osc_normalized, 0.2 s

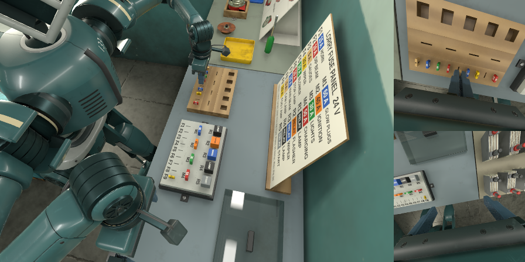R 342 -317 251, 0 0 -100, 0 -100 0, 110. L 333 292 57, 0 0 -100, -2 -100 0, 4. Base. Camera 472 -401 726, -13 55 -82, 98 21 -2

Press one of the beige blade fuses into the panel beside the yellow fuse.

[0.000, 0.000, 0.000, 0.000, 0.000, 0.000, -1.00, -0.002, -0.149, 0.118, 0.000, 0.000, 0.000, 1.00, 0.000, 0.000, 0.000]
